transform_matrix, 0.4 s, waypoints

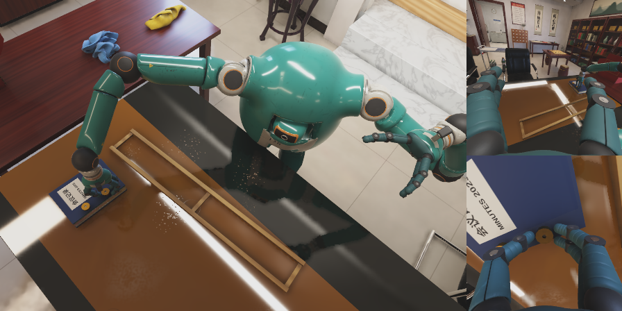R 400 -615 819, -1 0 -100, -55 84 0, 31, tips 0 -24 146, 12 23 147, -12 23 147. L 390 172 1281, 58 -81 -7, -81 -58 6, 126, tips 0 75 145, 12 -74 147, -12 -74 147. Base. Camera 808 -193 1904, -51 1 -86, -14 99 9
right matrix: -0.838 -0.546 -0.005 0.400 -0.546 0.838 -0.004 -0.615 0.006 0.000 -1.000 0.819; gripper: 0.031; thumb: 0.000 -0.024 0.146; index: 0.012 0.023 0.147; middle: -0.012 0.023 0.147
left matrix: 0.086 -0.813 0.576 0.390 -0.022 -0.579 -0.815 0.172 0.996 0.058 -0.067 1.281; gripper: 0.126; thumb: 0.000 0.075 0.145; index: 0.012 -0.074 0.147; middle: -0.012 -0.074 0.147
base: 0.000 0.000 0.000

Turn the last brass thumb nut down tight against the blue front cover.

right matrix: -0.102 -0.995 -0.001 0.399 -0.995 0.102 -0.007 -0.612 0.007 0.000 -1.000 0.820; thumb: 0.000 -0.025 0.146; index: 0.012 0.024 0.147
left matrix: 0.088 -0.817 0.570 0.389 -0.024 -0.574 -0.819 0.173 0.996 0.059 -0.070 1.282
